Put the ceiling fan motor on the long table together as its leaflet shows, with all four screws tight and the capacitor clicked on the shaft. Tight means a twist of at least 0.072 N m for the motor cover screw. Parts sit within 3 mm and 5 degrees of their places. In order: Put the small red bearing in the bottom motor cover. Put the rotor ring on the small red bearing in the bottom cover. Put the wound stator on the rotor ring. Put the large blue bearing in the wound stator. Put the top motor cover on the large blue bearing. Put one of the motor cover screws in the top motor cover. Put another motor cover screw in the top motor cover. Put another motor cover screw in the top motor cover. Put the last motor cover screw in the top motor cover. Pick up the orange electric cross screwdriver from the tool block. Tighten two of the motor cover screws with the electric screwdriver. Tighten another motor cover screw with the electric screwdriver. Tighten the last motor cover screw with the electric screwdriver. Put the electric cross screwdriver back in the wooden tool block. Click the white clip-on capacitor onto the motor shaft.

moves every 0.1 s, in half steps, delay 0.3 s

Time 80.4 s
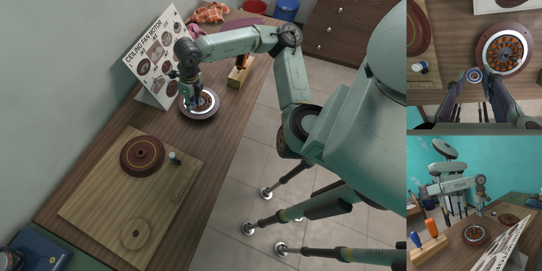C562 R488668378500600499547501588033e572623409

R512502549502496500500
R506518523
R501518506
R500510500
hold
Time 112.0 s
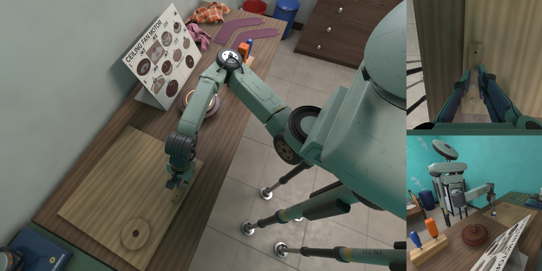C562 R479693302493599484409500541016e521637394

hold
R500504500
hold
hold
R500500500500500500484
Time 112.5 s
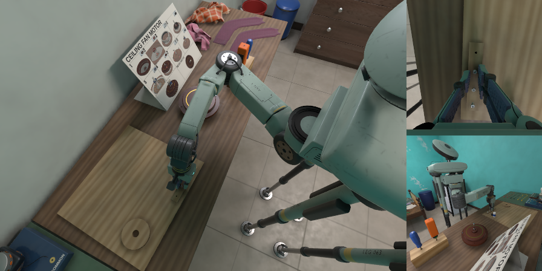C562 R479698302493598484409500542016e521639394

hold
hold
hold
hold
hold
hold
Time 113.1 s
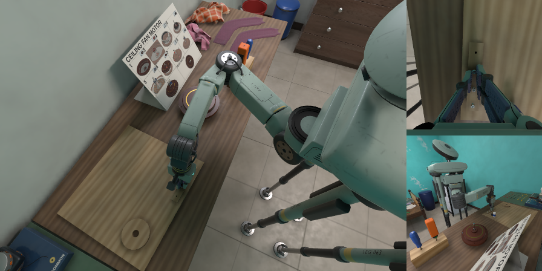C562 R479698302493598484409500542008e521639394

hold
R500464500500498500500
R499430504e504474499
R495414521500496500500e515474508
R493420544498494500500
R487446575498494498500
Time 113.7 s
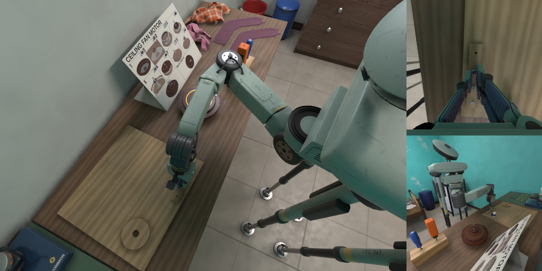C562 R479693302493598484409500541008e521638394

R483478598500494498500
R479492611500494500500
R481494610500494500500
R483494612500492500500
R485494610500492500500
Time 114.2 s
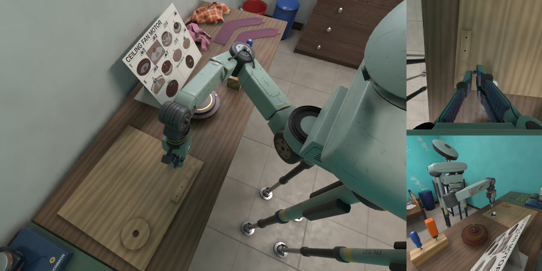C562 R476679320494598482407501536008e532635400

R487494611500494500500
R491494611500496498500
R497494612500496500500
R503494611500494500500
R509494610500494500500e546492509
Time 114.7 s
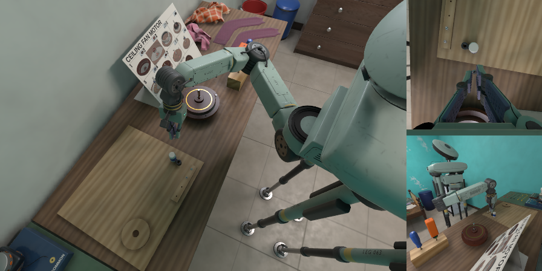C562 R471677349495598480405501530008e547640407

R513494611500494500500e548476507
R517494611500494500500e545478505
R523494608500494500500e537476502
R527494607500494498500e536470500
R531492607500494500500
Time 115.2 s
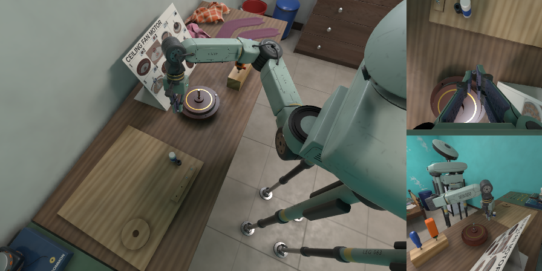C562 R474675382496597478403502524008e562639411

R533494606500494500500e526480500
R533494608500494500500e522470497
R532498602500494498500e512474496
R531508598500494498500e505476495
R521538568502494500500e504494499
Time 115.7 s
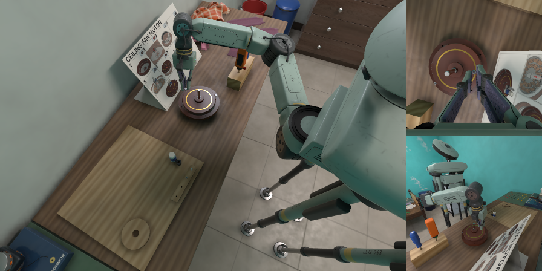C562 R482673411498597476402503519008e570632411

R509566535502494500500e505520503
R501564508
R500548502
R500524500
R500510498
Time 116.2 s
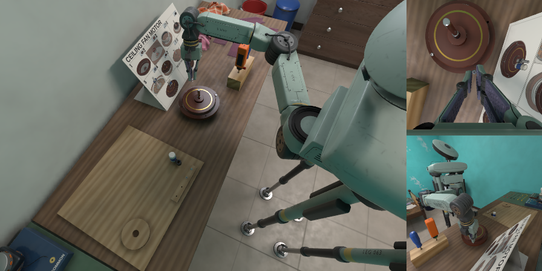C562 R486682426500597476401504514008e571632410

hold
hold
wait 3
R499510494
R498518490
R499516492
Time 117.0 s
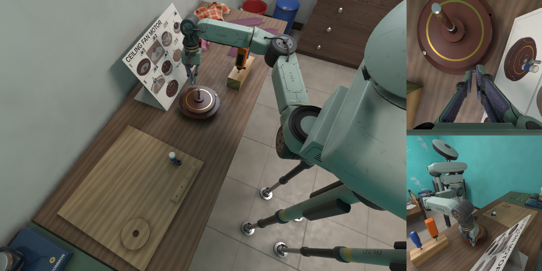C562 R486687426500597476401503514008e572635411

hold
hold
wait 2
R500504500
R502506500
R502508500
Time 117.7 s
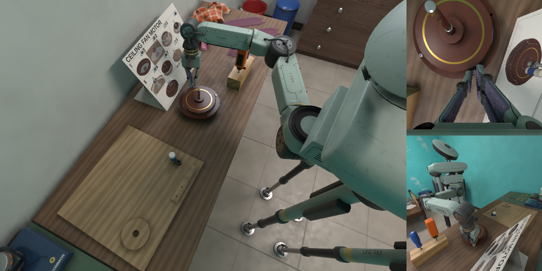C562 R486690424500597476401504514008e572636411

hold
hold
R500502500
hold
hold
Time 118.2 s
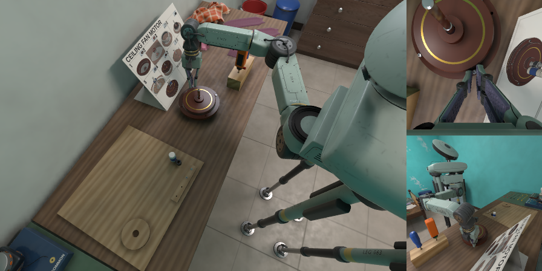C562 R486691424500597476401503514008e572637411

hold
R500502500500500500514
R500502500500500500505
hold
hold
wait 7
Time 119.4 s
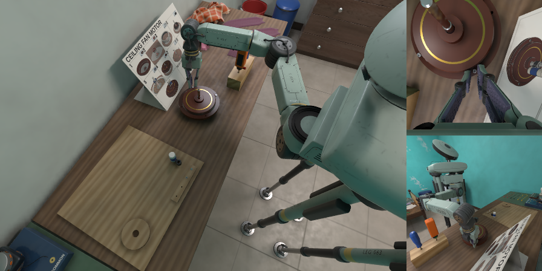C562 R486691424500597476401503514013e572637411

hold
R500466500504496501503
R497436496511492504500
R482440474520488509500
R466470451524484512500
R456488438529482516500
R456494438527482518500
R456496436527482520500
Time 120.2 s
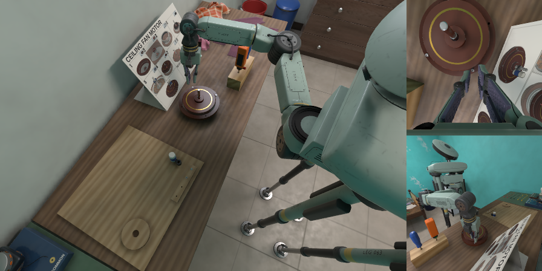C562 R484681421496599486400497507016e574631410

R458498438525482520500
R458498438524482523500
R458498440524482523500
R458498440522480525500
R460498437522480525500
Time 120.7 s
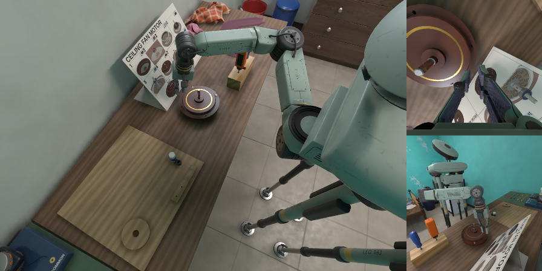C562 R471680402478597511403479486016e574626409

R466498436520482527500
R470498436518482528500
R473498429518480528500
R476498425516482528500
R483498418509482521500
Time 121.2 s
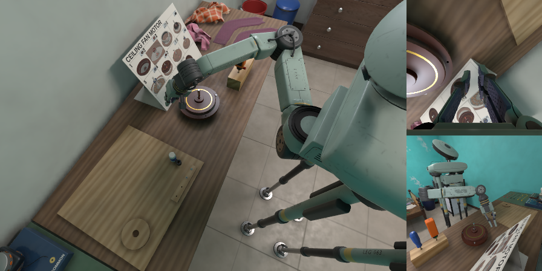C562 R461679386453585524414463464016e572625409

R490498406504480512500
R497498405499476496500
R507498412493476481500
R515500417490476473500
R520500422489476471500e456490489
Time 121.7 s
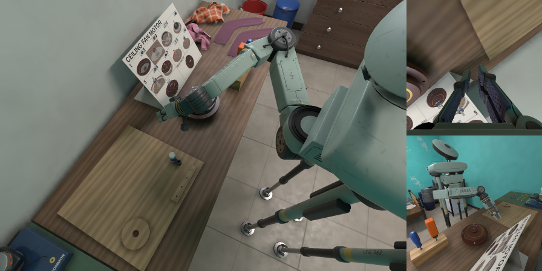C562 R457679363438576520428455446016e564626409

R525500425491476469500
R529500429491476471500
R533500428493476471500
R534500430495476470500
R536500430495476468500
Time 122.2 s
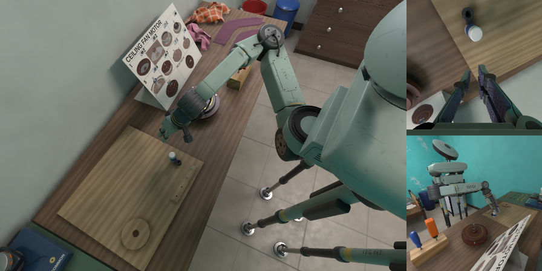C562 R463679343455589503431468435016e555622406

R536498432495478468500
R538498429497478470500
R538500429497476470500
R536510432499476470500
R531520441499476470500
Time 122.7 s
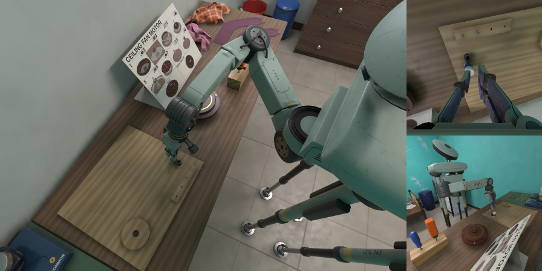C562 R473678323484598492441484421016e538619400

R522544460502478471500
R511562482502482475500
R503558495500488484500
R502542498499494492500
R500524500
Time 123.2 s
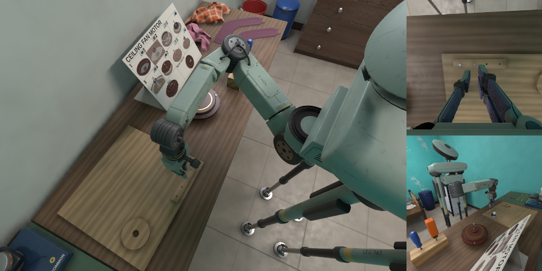C562 R480685310510599492455497411016e524622392

R500512500
R500502500500500500500
R500500500
hold
hold
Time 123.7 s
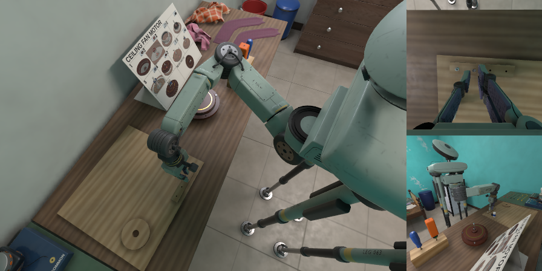C562 R480693310516598492459500409016e519628391

hold
R502510500
R502518500502498500500
R500520500
R500518500
hold
R500504500
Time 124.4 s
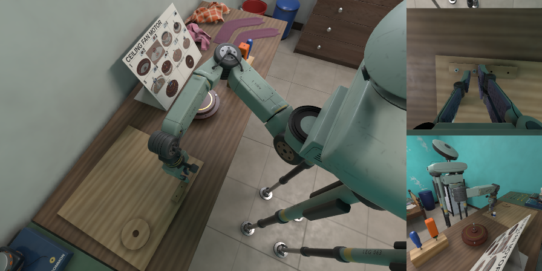C562 R481696310516598493459501409016e519628391

hold
hold
R500500500500500500484
hold
hold
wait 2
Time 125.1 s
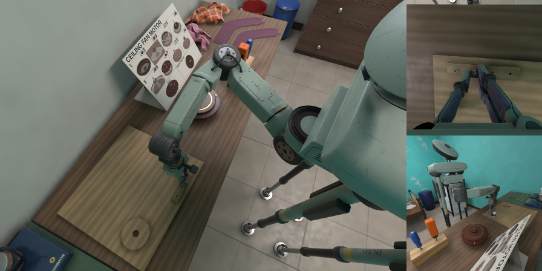C562 R480698310516598493459500409016e518629390

hold
hold
hold
R500466500
R501432504500498500500
R497416521500494498500
